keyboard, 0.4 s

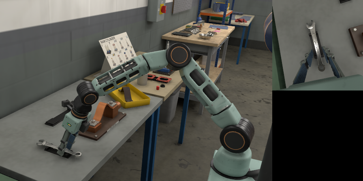R -241 671 1024, -33 93 15, 42 0 91, 40. Base. Camera 704, 2 37 93, 100 -7 0

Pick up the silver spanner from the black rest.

> a1 f3
